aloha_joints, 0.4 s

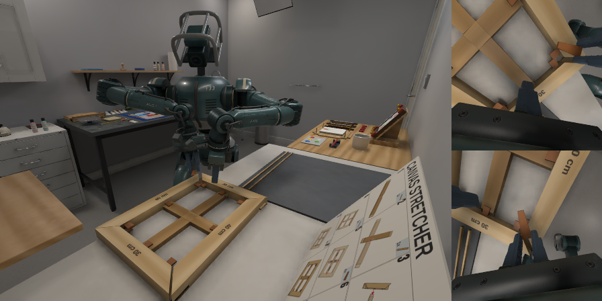R joints 99 12 -103 100 91 -68 82, 413 52 82, 11 16 -98, 12 -98 -15, 18. L joints 85 35 -85 87 96 -92 -32, 488 141 84, -14 -12 -98, -98 -9 15, 0. Torso joints 306. Base. Camera 1107 255 422, -93 -12 -35, -12 99 0
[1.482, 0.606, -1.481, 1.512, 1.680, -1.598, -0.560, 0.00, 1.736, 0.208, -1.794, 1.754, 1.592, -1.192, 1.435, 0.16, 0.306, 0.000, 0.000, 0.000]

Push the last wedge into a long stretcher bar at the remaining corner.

[1.482, 0.604, -1.481, 1.509, 1.680, -1.599, -0.561, 0.00, 1.736, 0.209, -1.794, 1.752, 1.592, -1.191, 1.433, 0.00, 0.306, 0.011, -0.009, 0.013]
